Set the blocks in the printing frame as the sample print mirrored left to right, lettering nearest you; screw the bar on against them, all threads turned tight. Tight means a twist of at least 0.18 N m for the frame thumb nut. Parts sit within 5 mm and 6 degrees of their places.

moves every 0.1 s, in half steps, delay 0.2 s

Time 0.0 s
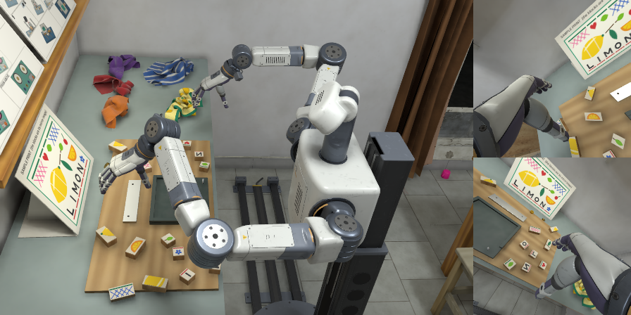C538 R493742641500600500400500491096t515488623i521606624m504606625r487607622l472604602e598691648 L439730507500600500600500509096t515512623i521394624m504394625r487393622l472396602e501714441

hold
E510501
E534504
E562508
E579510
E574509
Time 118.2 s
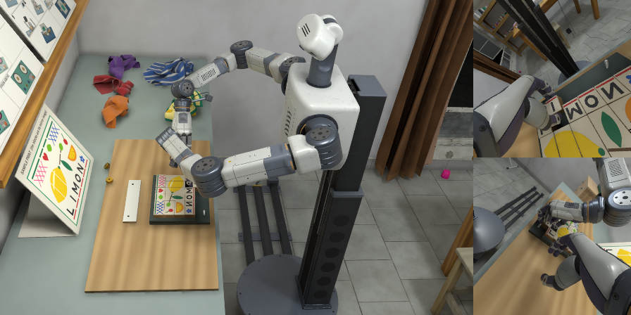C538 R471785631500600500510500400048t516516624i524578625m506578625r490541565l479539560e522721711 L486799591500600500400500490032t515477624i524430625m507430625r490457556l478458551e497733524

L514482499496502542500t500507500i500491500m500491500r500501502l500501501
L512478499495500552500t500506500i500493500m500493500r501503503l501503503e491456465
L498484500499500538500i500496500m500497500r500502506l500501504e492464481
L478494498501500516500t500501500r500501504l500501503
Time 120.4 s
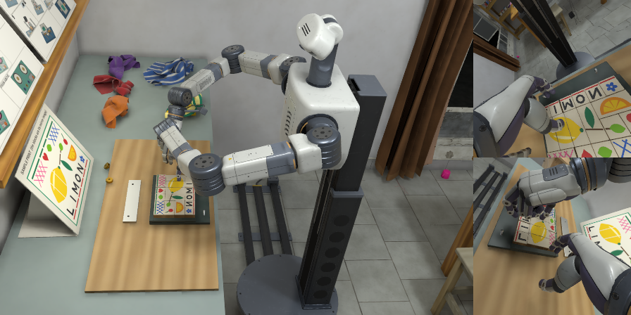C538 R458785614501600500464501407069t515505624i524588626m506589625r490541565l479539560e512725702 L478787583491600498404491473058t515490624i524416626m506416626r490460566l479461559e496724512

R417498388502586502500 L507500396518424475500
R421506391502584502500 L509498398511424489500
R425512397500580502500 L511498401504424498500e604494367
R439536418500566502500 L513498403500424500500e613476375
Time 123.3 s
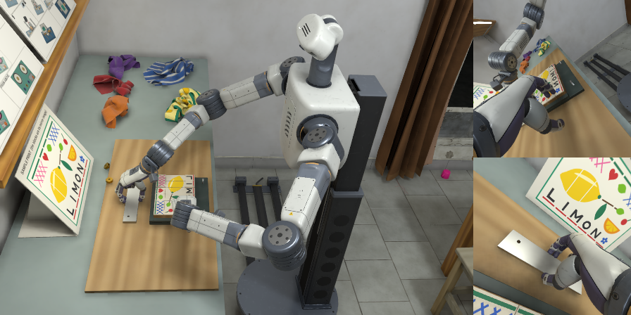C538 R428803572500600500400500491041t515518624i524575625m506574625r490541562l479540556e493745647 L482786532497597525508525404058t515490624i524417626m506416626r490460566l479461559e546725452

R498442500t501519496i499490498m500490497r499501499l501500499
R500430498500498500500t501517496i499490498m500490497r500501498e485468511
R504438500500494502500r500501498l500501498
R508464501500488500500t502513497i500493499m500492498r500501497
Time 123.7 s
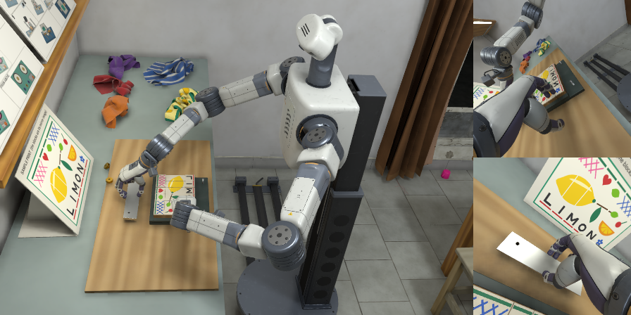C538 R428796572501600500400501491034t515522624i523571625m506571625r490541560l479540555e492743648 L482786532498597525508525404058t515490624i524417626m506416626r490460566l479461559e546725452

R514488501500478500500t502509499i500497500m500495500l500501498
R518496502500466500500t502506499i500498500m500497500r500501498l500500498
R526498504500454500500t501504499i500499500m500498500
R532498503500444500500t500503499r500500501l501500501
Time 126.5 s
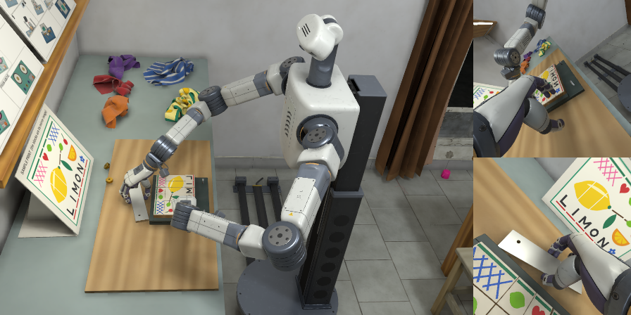C538 R432804573500600500405500468044t515517625i524576625m506576625r490540566l479539559e495745654 L482786532497597526508526404058t515490624i524417626m506416626r490460566l479461559e546725452

Rt503538488i498479495m499479493
Rt503537488i498481495r500500497
R500498502t503534489r500500497l501501498
R500482502t502527493i499486497m500485495l501501498
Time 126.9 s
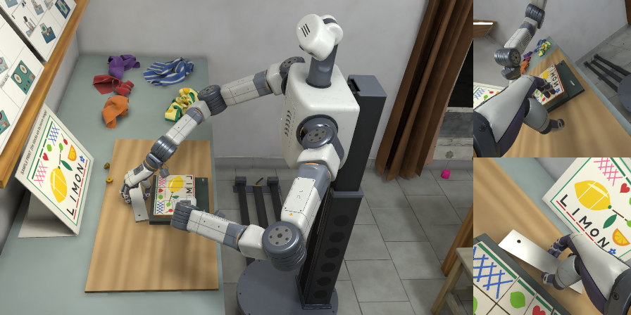C538 R432804573500600500405500468040t515519624i523574625m506574625r490540563l479539557e494745654 L482786532497597526508526404058t515490624i524417626m506416626r490460566l479461559e546725452

R500460500t502519496i500490498m500489497r500500497l501501498
R500436498t501513498i500493499m500492498l500500498
R502428498500498500500t501511498i500494499m499493498r500501497l500500498
R504444498500492502500t500511499i499495500m499494499l500500498
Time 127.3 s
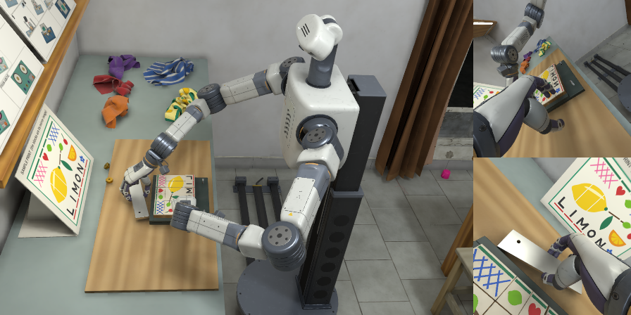C538 R432799573500600500405500469041t515518624i524574625m507574625r490540560l479540554e494744655 L482786533497597526508526404058t515490624i524417626m506416626r490460566l479461559e546725452

R508470501500484500500t501513498i499494499m500493498r500501498l500501498
R514490503500474500500t501519496i499491498m500490497
R520496502500462500500t501520496r499501499
R530498501500448500500t501521495i499490498m499489497l500501499e503484534
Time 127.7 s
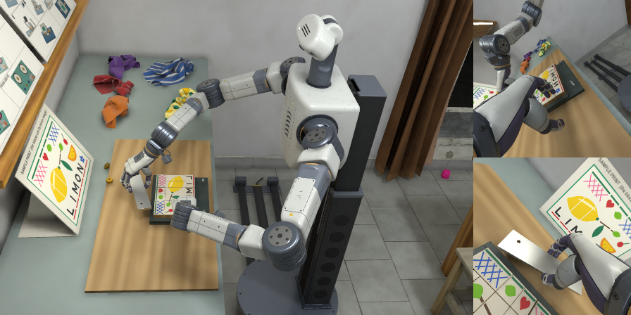C538 R433790573500600500408500461042t515517625i523574625m506574625r490541557l479541552e492740658 L482786532497597526508526404058t515490624i524417626m506416626r490460566l479461559e546725452

R534498503500440500500t501522495i499489498m499488497r500501499e501478536
R538498503500432500500r500502499
R542498502500426498500
R544498502500422498500i499490498
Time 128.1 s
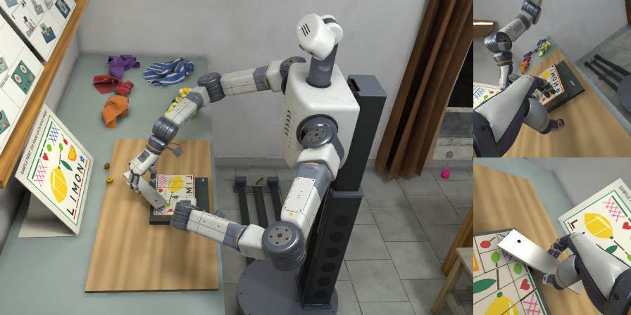C538 R440790574499600501429500429041t515518624i523574625m506573625r490542556l478542551e493737665 L482786532497597526508526404058t515490624i524417626m506416626r490460566l479461559e546725452

R542498504498424500500t501521496
R542498504498424500500
R542498504500422498500t501520496
R544498502500422498500t501519496i500491499m500490497
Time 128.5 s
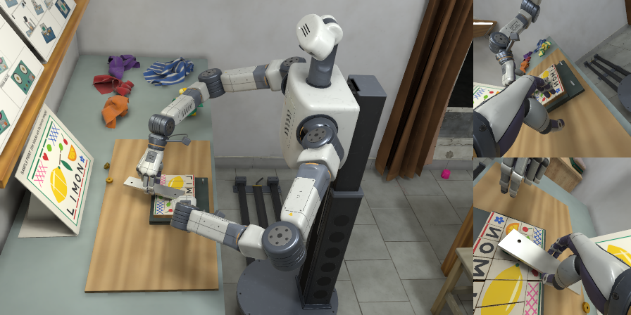C538 R449790574499600500477500403041t515518625i523574625m506573626r490543556l478542551e493734669 L482786533497597526508526404058t515490624i524417626m506416626r490460566l479461559e546725452

R544498502500422500500
R544498502500422500500t500518497
R544498502500422500500i499492498e486494459
R542500502500422498500t500516497m500491497e484490454
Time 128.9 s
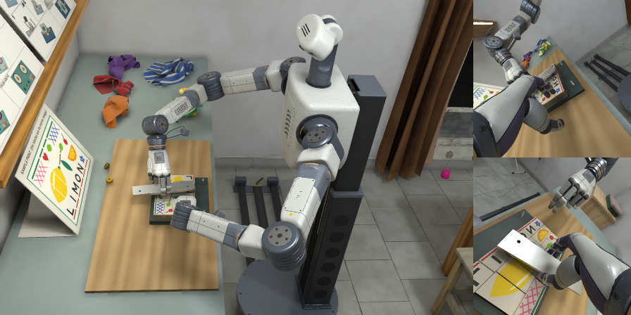C538 R457789575499600500531500405041t515517625i524573626m506573626r490543556l478542551e492735665 L482786532497597526508526404058t515490624i524417626m506416626r490460566l479461559e546725452

R542500504502422500500t501515498i499494499
R544498504502422500500m500492498
R544498504502422500500t501516497i499493499m499491497
R542498502500426500500
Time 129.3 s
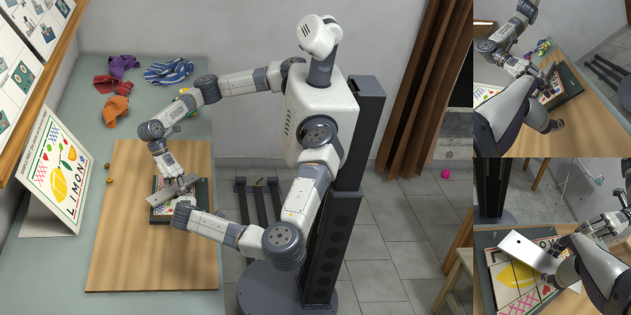C538 R466790575500600500577500436041t515517625i524573625m507573625r490543556l478542551e489734656 L482787533497597526508526404058t515490624i524417626m506416626r490460566l479461559e546725452

R536498501500432500500e492490457
R532502503502440500500m500492498e493488463
R526504502502452500500t501518497m500491498e495492469
R520506502500464498500i500492498m500491497
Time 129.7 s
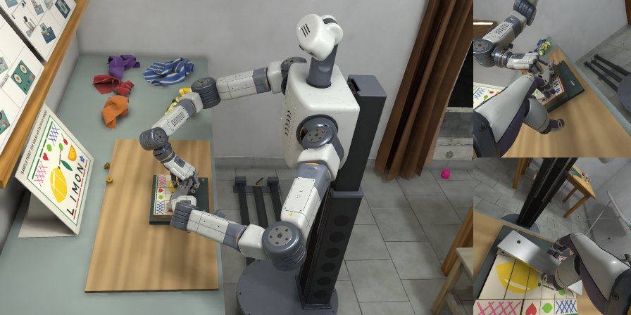C538 R475789576500600500599500483041t515517625i523573626m506573625r490543556l478542551e488733647 L482786532497597526508526404058t515490624i524417626m506416626r490460566l479461559e546725452

R514506501500476498500m500490497
R508506501500488500500
R504504500502494500500m500491497
hold
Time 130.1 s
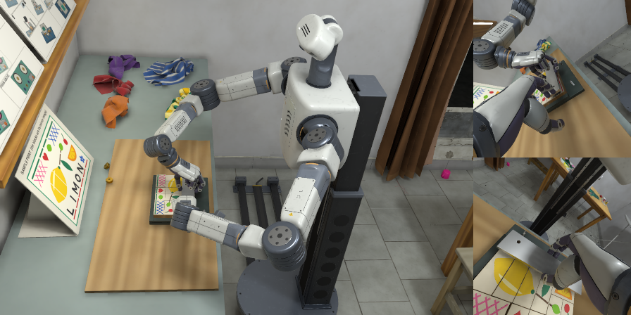C538 R478791576500600500600500507041t515517625i524573625m506573625r490543556l478542551e487733643 L482786533497597526508526404058t515490624i524417626m506416626r490460566l479461559e546725452

R500498500500500500500
R500498500
hold
hold
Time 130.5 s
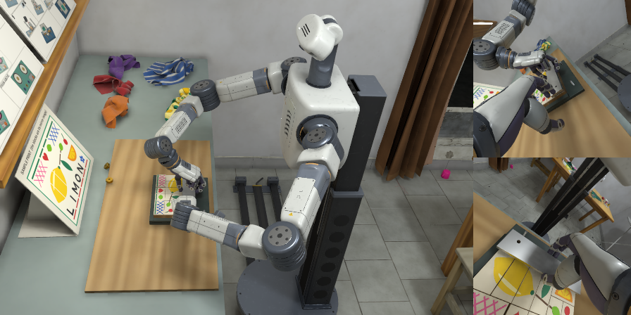C538 R479792576500600500600500508041t515517625i524573625m507573625r490543556l478542551e487733642 L482786532497597526508526404058t515490624i524417626m506416626r490460566l479461559e546725452

R500502500
R500506500
R502508500498498500500
R502508500
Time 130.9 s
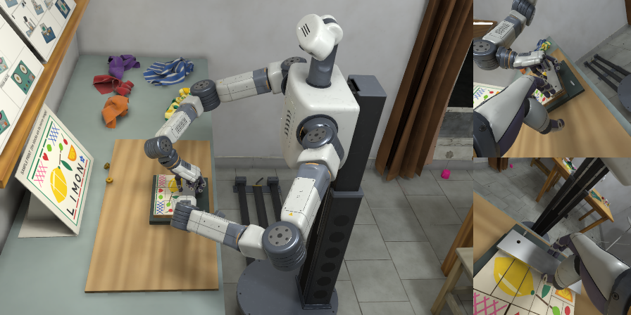C538 R479792576500600500600500508041t515517625i524573625m507573625r490543556l478542551e487733642 L482786532497597526508526404058t515490624i524417626m506416626r490460566l479461559e546725452

hold
R500502500
hold
hold
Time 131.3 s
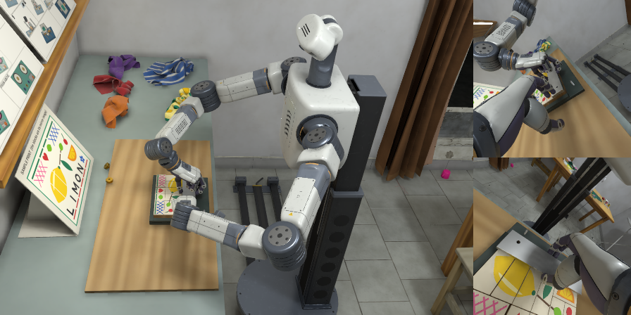C538 R479794576500600499600500509041t515517625i524573625m507573625r490543556l478542551e488734642 L482786533497597526508526404058t515490624i524417626m506416626r490460566l479461559e546725452

R500502500502500500500t500509499i499496500m500495499 L500500500500500498500
Rt500501500i499500500m500499500
Rt500498500i500502500m500502500
R500498500t500496500i500504500m500504500
R500488500t500492500i501509500m500510500r500499502l500499501
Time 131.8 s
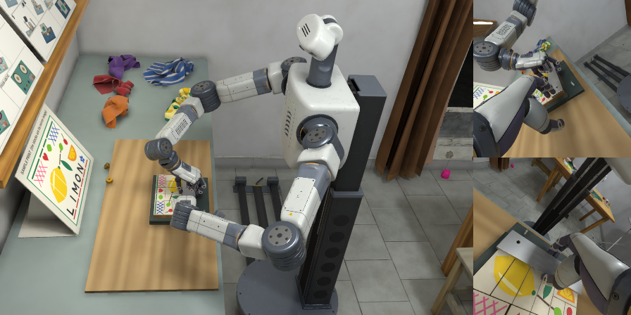C538 R479794576500600500600500509042t515516625i524574626m507574626r490543556l478542551e488734642 L482786533498597526509526404058t515490624i524417626m506416626r490460566l479461559e546725452

R500476500i500508500r500496504l501497503
R500474502500504500500t500497500r500499505l500499504
R499480506500512500500m499501500r500499503l500499503
R497490514500528496500r500501505l500499505
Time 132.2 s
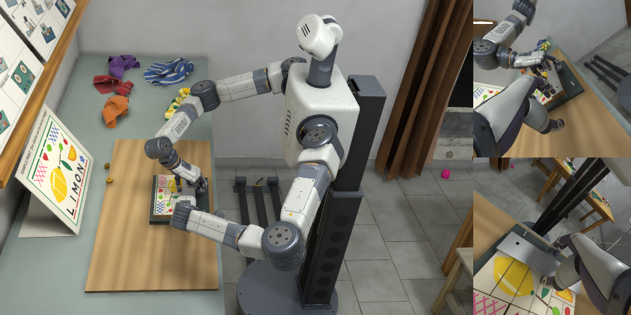C538 R479791576500600500600500509057t515509625i524582625m507582626r490542558l478541552e487733642 L482786533498597526509526404058t515490624i524417626m506416626r490460566l479461559e546725452

R496496524499544492500t500501500e507506555
R495500534497560490500l501499504e513512575
R495500538497572488500r500500502l501500502e524518592
R496502542495576488500e533520601
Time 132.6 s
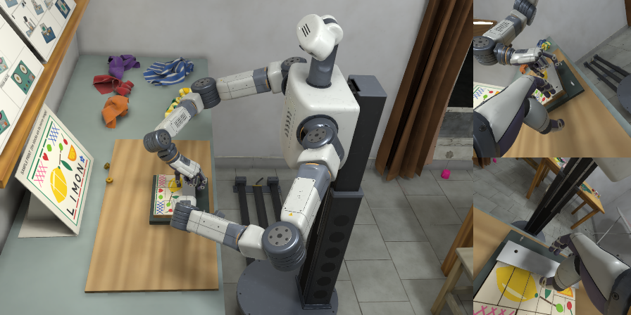C538 R479789579503600500600497490059t515509625i524583625m506583626r490541563l478539558e488733649 L482786532498596526509526404058t515490624i524417626m506416626r490460566l479461559e546725452

R496500542493576489500r500499501e543520606
R494500542491578491500r500499501e553516609
R497500540491578491500e559512606 L500500502
R496500542489576493500e567506604 L499502512
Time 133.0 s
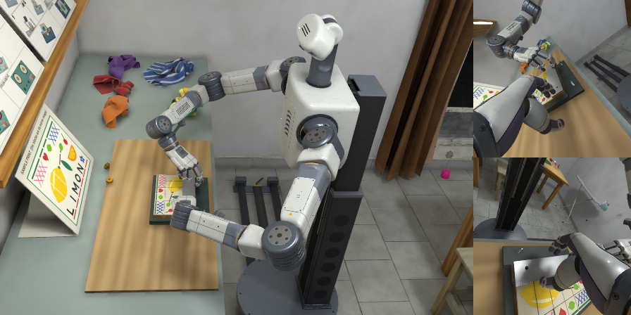C538 R478789587509599493580489441059t515510625i524583625m506583626r490541565l479539559e494737669 L482786533498597526509526404058t515490624i524417626m506416626r490460566l479461559e546725452

R498502542486574495500e574502599 L500506526
R497502536488566497500 L496512546
R500502528490554497500 L495516562
R498508518494536497500 L494520570
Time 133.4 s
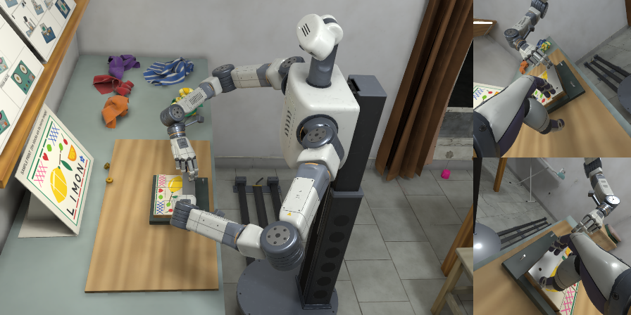C538 R477789595507598481537480409059t515510625i524583625m506583626r490540566l479539560e508738691 L482787535498597526509526404058t515490624i524417626m506416626r490460566l479461559e545726453

R499514510496520500500 L494518566
R500516502 L495514552
R500512500 L497510536
R500508500
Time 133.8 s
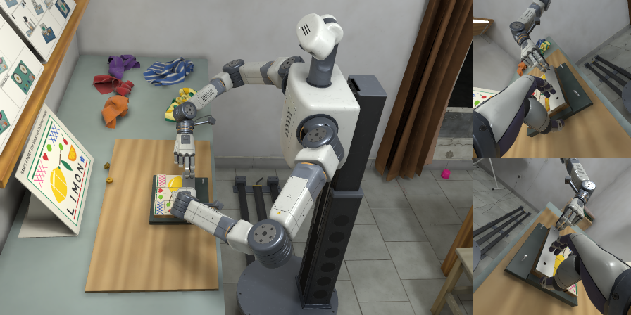C538 R477790599502597475509475404058t515510625i524583625m506583626r490540566l479539560e517738700 L481791549498597526508526404058t515490624i524417626m506416626r490460566l479461559e537730458

L500500504
L500500500
hold
R500498498 L500500502
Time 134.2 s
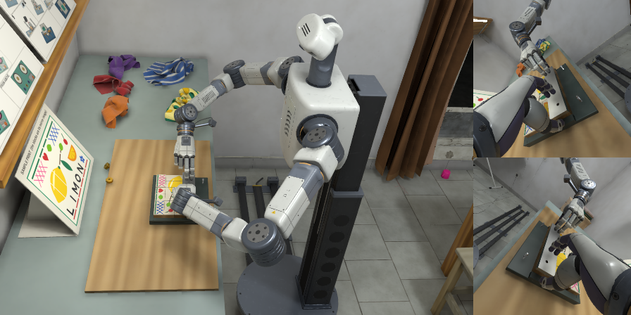C538 R477792599502597474508474404058t515510625i524583625m506583626r490540566l479539560e517739700 L480792553498597526509526404058t515490624i524417626m506416626r490460566l479461559e535732460

R499498492 L499500506
R499498486 L497500512498500502500e488494505
R499498486500500498500 L497500514e488494505
R499498488 L497498512500500500500e492500505
R501500490 L499500510e496502504
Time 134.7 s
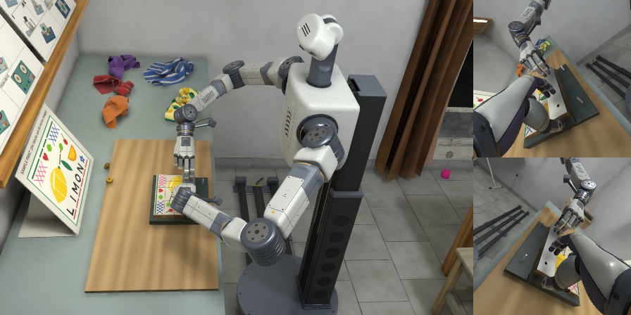C538 R476792598502597474509474404058t515510625i524583625m506583626r490540566l479539560e516739699 L480792555498597526508526404058t515490624i524417626m506416626r490460566l479461559e534731461

R501500492 L499500508
hold
R500502498t500504500 Lt501496500
Rt500505500 Lt501495500
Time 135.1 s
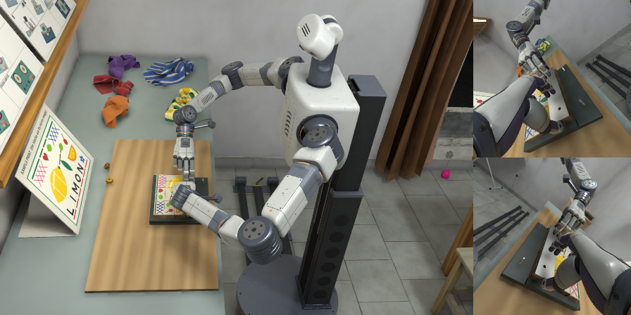C538 R476791596503597475508474404061t515507625i524583625m506583626r490540566l479539560e515739698 L480792556498597525508525404061t515493624i524417626m506416626r490460566l479461559e532731462

Rt500506499 Lt501494500
R500500498
R500498498t500507499 L500496502t501493500
R502494498t500507500 L502494502t501492500
R510492499t500508500 L510494503
R520492500 L520494506t500491500
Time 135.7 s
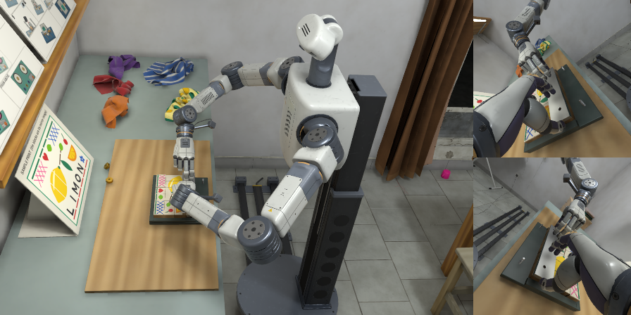C538 R476791596503597475508475404061t515507624i524583625m506583626r490540566l479539560e515739697 L480792556498597525508525404061t515493624i524417626m506416626r490460566l479461559e532731462

R532496501t500509500 L530494507t500491500
R540498501 L538496505t500490500
R544500502t500510500 L542498506t500490500
R540500501 L541500508t500490500
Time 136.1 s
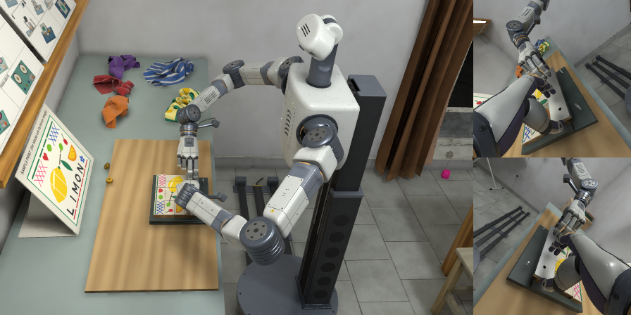C538 R481791596503597475508475404061t515508624i524583625m506583626r490540566l479539560e517739699 L484791557498597525508525404061t515493624i524417626m506416626r490460566l479461559e534731461

R530498499t500510500 L530502507t500489500
R518500498t500511500e503494506 L518500506
R508500497 L508500503
Rt501512500 Lt501488500
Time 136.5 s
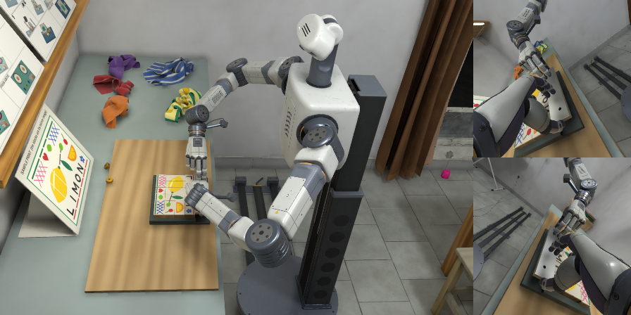C538 R488791597502597475508475404061t515508624i524583625m506583626r490540566l479539560e520738703 L491791558498597525508525404060t515492625i524417626m506416626r490460566l479461559e537730458

Rt501512500
Rt501512500 Lt501488499
Rt501513500
Lt501487499
hold
Rt501513499
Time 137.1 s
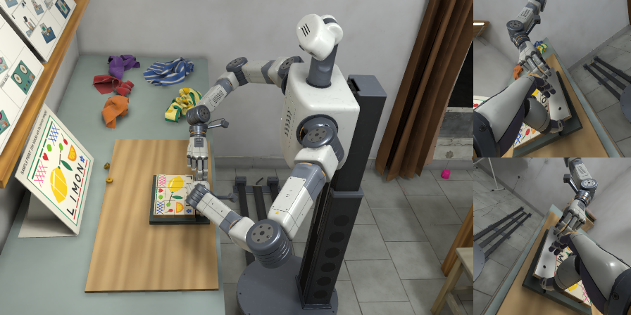C538 R489791597503597475508475404060t515509625i524583625m506583626r490540566l479539560e520737703 L492791557498597525509525404059t515491624i524417626m506416626r490460566l479461559e538730458

Lt501487499
R500498496t501514499
R500500496 L500500504t501486499
R500502496 L500504504
R501504494 L501504506
R501506494 L501506506
R503508494 L502508504
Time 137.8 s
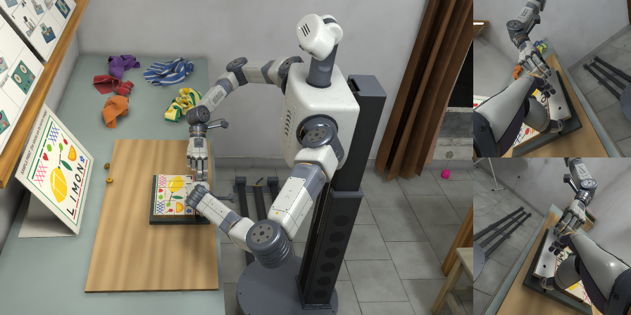C538 R488792597503597475508475404059t515510625i524583625m506583626r490540566l479539560e520737703 L492792557498597525508525404059t515490624i524417626m506416626r490460566l479461559e538730458

R503508494t501514498 L500510504t501486499
R501510494 L499510506
R501510494 L501510506e494500503
R501510494 L501510506
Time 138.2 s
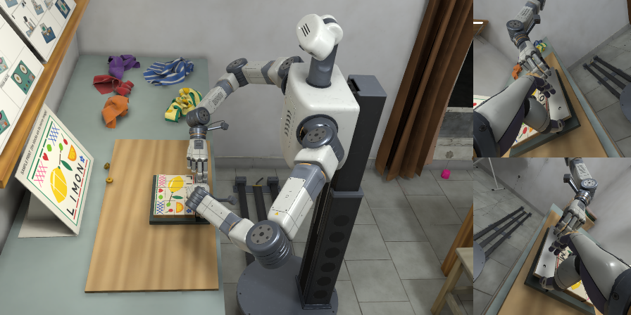C538 R489794597503597475508475404058t515510624i524583625m506583626r490540566l479539560e521738703 L491794557498597525509525404059t515490624i524417626m506416626r490460566l479461559e538731458

R503508494t500514499 L501508506
R503508494 L501508506
R503506494 L501506506t501485499
R501506494 L499506506t501485498
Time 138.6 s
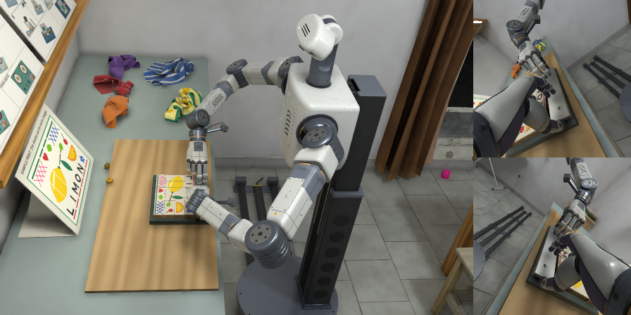C538 R489796597503597475508475404058t515510624i524583625m506583626r490540566l479539560e521739702 L492797557498597525509525404059t515491624i524417626m506416626r490460566l479461559e537731459

hold
hold
hold
R502496500 L502496500t500495500i500505500m500505500
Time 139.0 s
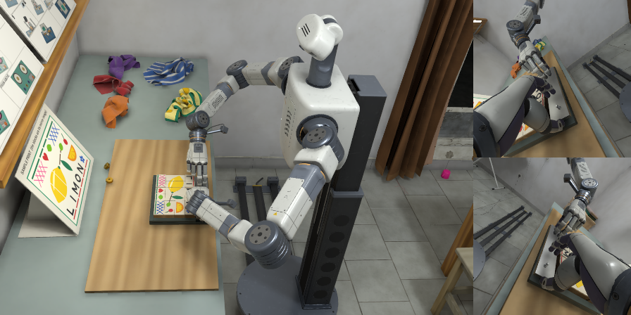C538 R488797597503597475508475404058t515510624i524583625m506583626r490540566l479539560e521740702 L491798557498597525509525404058t515490624i524417626m506416626r490460566l479461559e537732459

R501494506t501515500 L501488494t500498501
R499480506 L493462493496498500500i500505500m500505500
R498462502t501510500 L479440492492494499500t500489500m500502499l500500499
R484450501504498500500t501507499 L445448485484486499500t500489499i500502500m500503499r500500498l500499498
R461452509510498501500t500492500 L410474476478478496500t500488498i500503499m500504499r500500497
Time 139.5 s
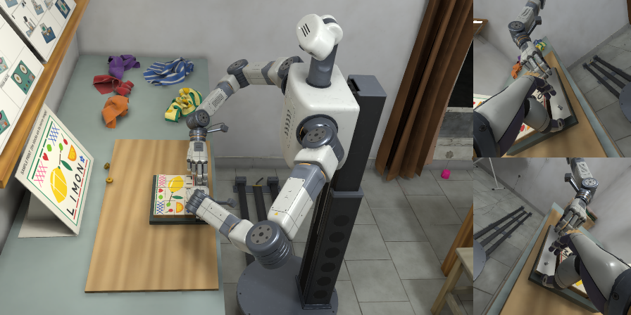C538 R489796599503597475508475404052t515516625i524583625m506583626r490540566l479539560e522739703 L491794556498597524509524403052t515488625i524421626m506421626r490460566l479461559e538730458

R418464517520498502500t499488500e452472476 L382492472474470494500t500503500i500499500m500500501r500500501l500500501e439472533
R383480524530498503500t499489500e434472456 L368498468476468494500i500499500e434474540
R381490524532498503500e432476448 L361500464480466494500r500500502e438482545
R404496520526498502500t500497500e446482453 L363500462486466497500e444492547
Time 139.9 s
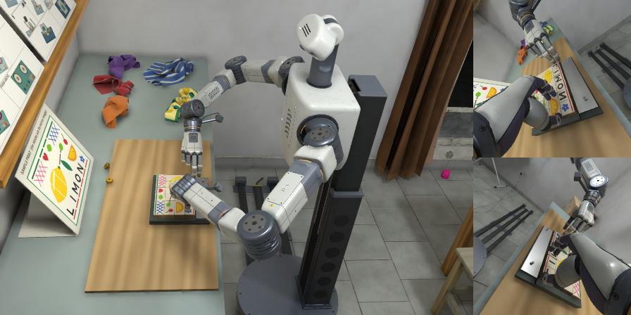C538 R480787600502598482510481402052t516517624i524583625m506583626r490540566l479539560e516734701 L475787551498599510524510403038t515477623i524424625m506425625r490460564l478460558e529724461

R445498511516498503500 L365498462494466499500e450498548
R482498504 L369498464498466502500e453502550
L379500465500468502500e455504552
L394500471500472502500
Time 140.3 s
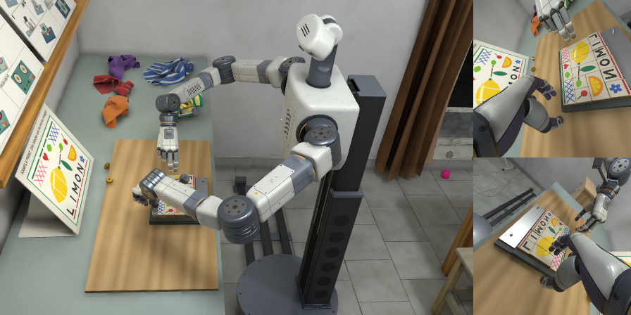C538 R460785605501600499511499401058t515511624i524583625m506583626r490540566l479539560e505731692 L446787543501600500546500411046t515484624i524422625m506423626r490460566l478461559e517722471

L426500479500482502500
L459502488500490502500
L486502495
hold
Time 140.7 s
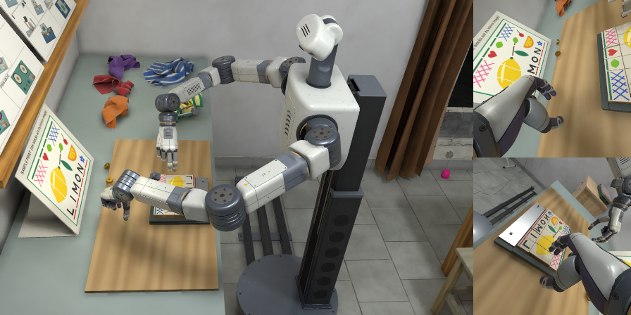C538 R460786605500600500511500401058t515510624i524583625m506583626r490540566l479539560e505730692 L424787538501600500563500422046t515484624i524422625m506423626r490460566l478461559e509723482

L500500500
hold
hold
Rt500498501i499503501m500495498
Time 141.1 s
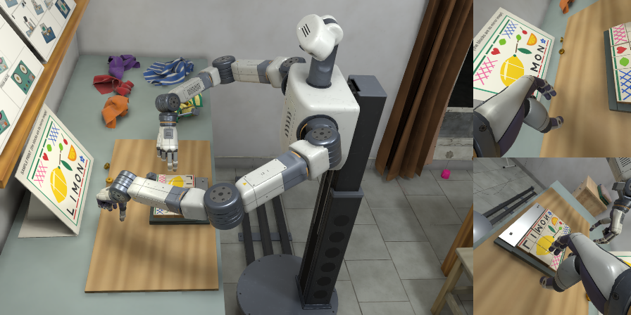C538 R460785605500600500511500401058t515510624i524583625m506583626r490540566l479539560e505730692 L422787537500600500564500423046t515484624i524422625m506423626r490460566l478461559e508723483

Rt500491501i497511501m499481489
Rt500483500i494516500m499464468
Rt500481498i494516498m500467460
Rt500486498i494512497m501482463
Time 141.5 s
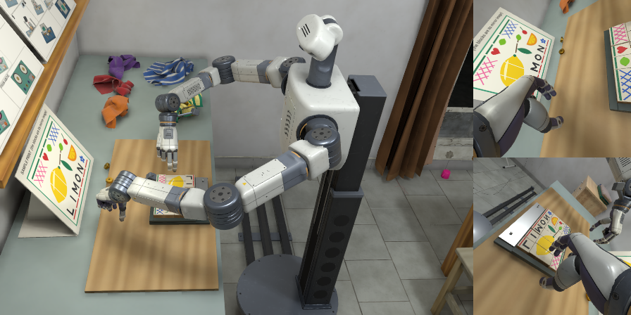C538 R460785605500600500511500401060t515507625i523588626m506576622r490540566l479539560e505731692 L422787537500600500564500423046t515484624i524422625m506423626r490460566l478461559e508723483

Ri497506498m501495482
Rm501498493
Rm500500496
R498500502t500505502i499490502
